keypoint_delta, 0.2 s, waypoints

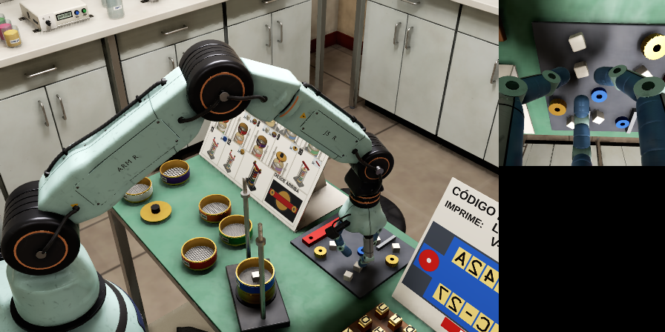R 201 864 848, 1 100 0, -16 0 99, 30, tips 0 -23 147, 20 11 147, -20 11 147. Base. Camera 922, -2 59 81, 100 4 0

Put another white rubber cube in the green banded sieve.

R500515500502500496498500504t500500499m500500500 B500500500
